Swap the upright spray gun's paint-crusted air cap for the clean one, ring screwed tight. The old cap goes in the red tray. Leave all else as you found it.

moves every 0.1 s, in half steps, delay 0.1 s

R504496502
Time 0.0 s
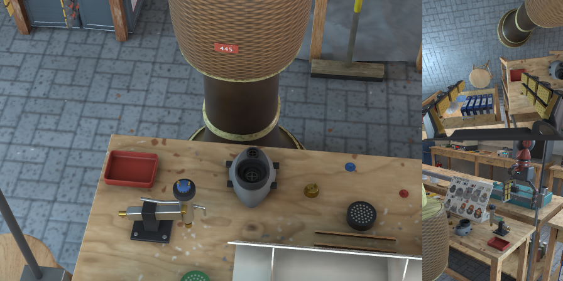C552 R396757535500600501598500479132e465622577

R510496493500502500500
R521498481500506500500
R542502461498514501500
R564508440497524499460
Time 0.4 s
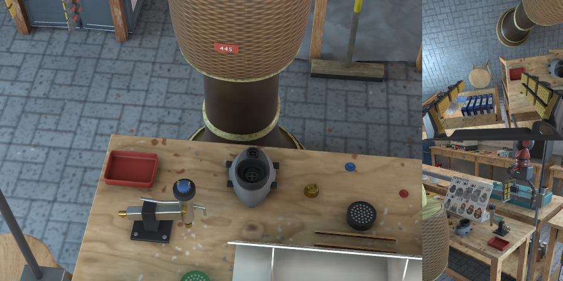C552 R398757533500600501597500476132e465622577

R579512423499534498460
R585516414500540500460
R588520412500546500460
R590522411499550498460
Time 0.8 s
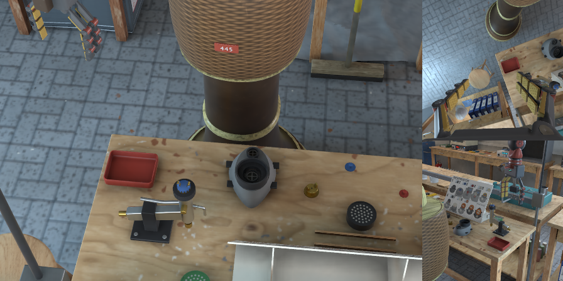C552 R414761516499600501588501453110e470623571

R590524411499552498462
R590526411497554499500
R590526411497556499500
R590526411496556498500
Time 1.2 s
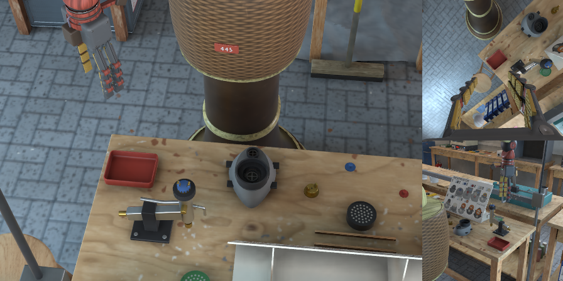C552 R431766497499600501564502423073e474625561

R588528412498556497500
R587530410499554498500
R587532410497552499500
R586536411497550499500
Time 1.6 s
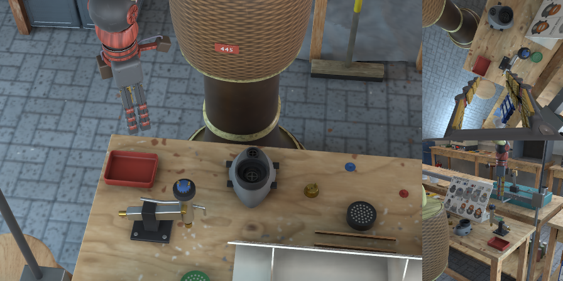C552 R449773478499600501530502405068e479631548

R584538417497546499500
R579540420497542499500
R566540433496534498500
R550542449496526498500
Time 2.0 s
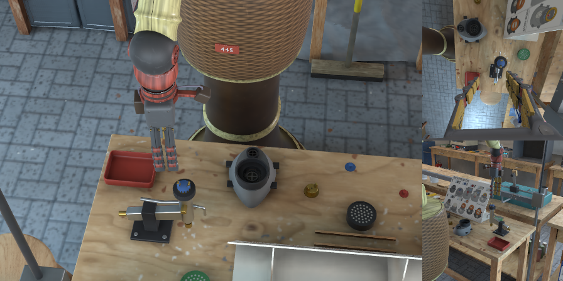C552 R466781461499600501498501400068e485639535

R532536468497516499500
R515530486497510499500
R503518498
hold
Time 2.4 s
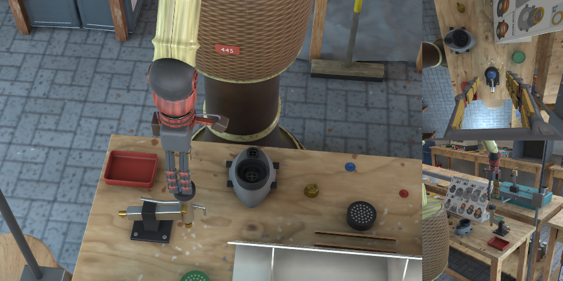C552 R472789454499600501487500401068e488645527

R497498502
hold
hold
hold
hold
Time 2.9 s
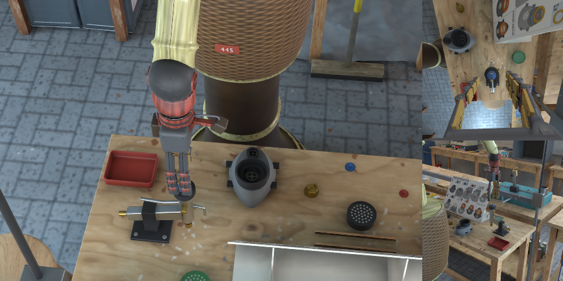C552 R472790454499600500487500401068e488646527

R498494504
hold
R498494504
hold
hold
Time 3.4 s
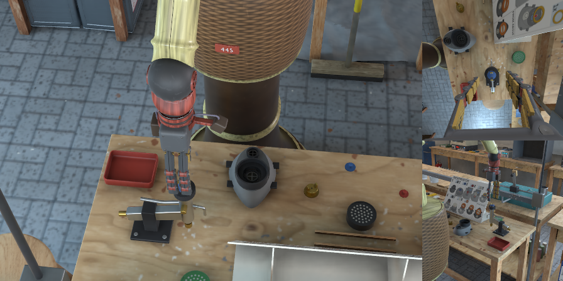C552 R472789454499600500487500401068e488646527

R498506504502522499500
R498514504502546499500
R496526505500572500500
R496532505500588500490
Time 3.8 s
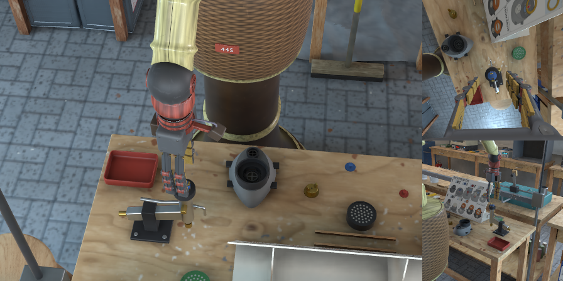C552 R472791454500600501467501406068e487647526

R498536508500598500500
R499534506500598500500
R498530504498590501500
R498528504498578501500
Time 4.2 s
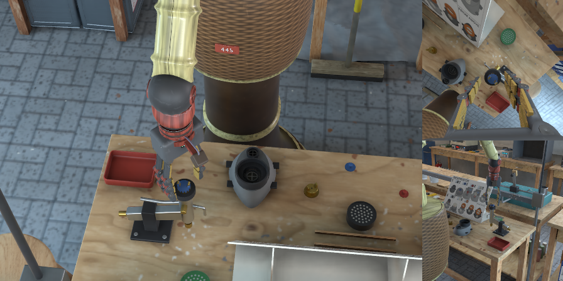C552 R471799455500600501414501448058e486651523

R499520503498560501500
R499512503500542500500
R499504503500522500500
hold
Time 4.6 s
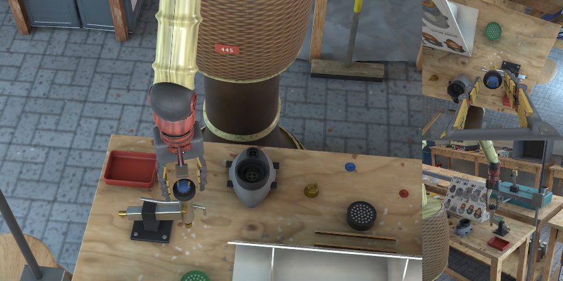C552 R471804455500600500401500485058e486654521

hold
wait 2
R498500504
R498500504500500500478
R499500503
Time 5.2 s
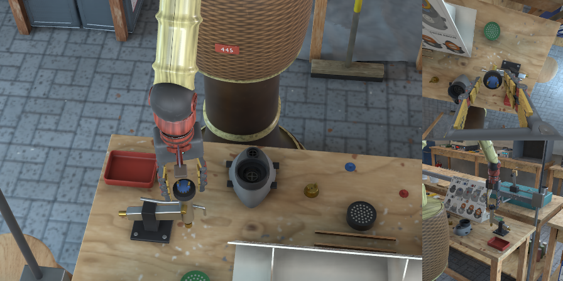C552 R471804455500600500401500486058e486654521

hold
hold
hold
hold
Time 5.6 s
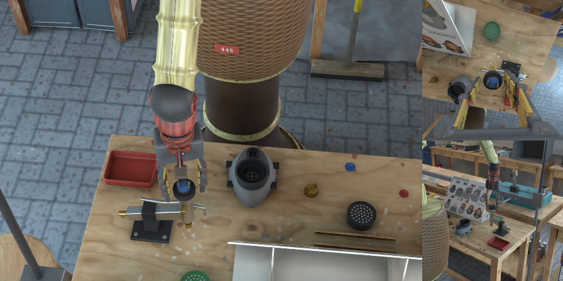C552 R471804455500600500401500486058e486655521

hold
hold
hold
hold
